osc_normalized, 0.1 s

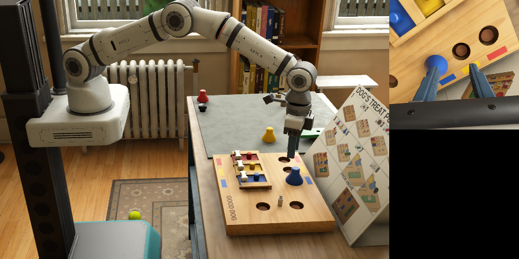R 674 -304 117, -1 0 -100, 41 91 0, 44. Base. Camera 364 -1428 751, 2 89 -45, 100 -2 0

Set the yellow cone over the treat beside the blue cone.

[-0.009, 0.152, -0.012, -0.002, -0.003, 0.046, 0.21, 0.000, 0.000, 0.000]
